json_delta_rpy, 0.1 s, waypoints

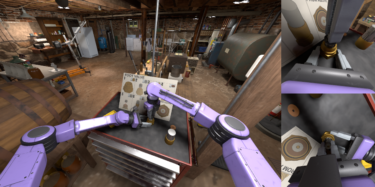R 577 -46 79, 1 0 -100, -61 79 0, 20. L 572 -27 20, 26 -88 -41, -96 -28 0, 51. Base. Camera 138 4 565, 82 4 -58, 5 -100 0

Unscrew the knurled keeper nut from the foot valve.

{"right": {"position": {"x": -0.9, "y": -0.3, "z": -1.7}, "rotation": {"roll": -0.1, "pitch": 0.2, "yaw": 1.4}, "grip": 0.00}, "left": {"position": {"x": 0.7, "y": 0.6, "z": 0.9}, "rotation": {"roll": -0.2, "pitch": -0.4, "yaw": 0.3}, "grip": 0.44}, "base": {"forward": 0.1, "left": 0.0, "turn_left": 0.0}}
